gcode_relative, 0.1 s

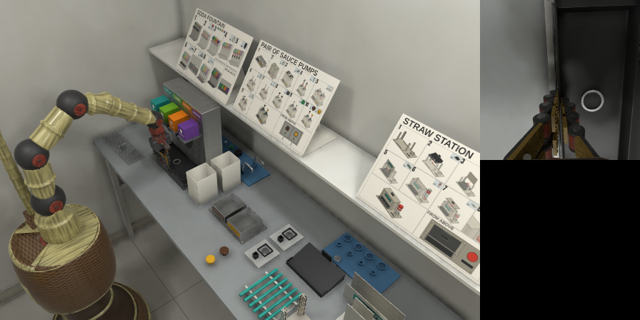R 598 89 51, 9 -1 -100, 100 -2 9, 2. Base. Camera -65 -1351 1398, 47 60 -65, 78 -63 -2

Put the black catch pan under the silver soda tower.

G91 G1 X-0.3 Y0.0 Z0.2 A0.0 B0.0 C0.0 S0.0
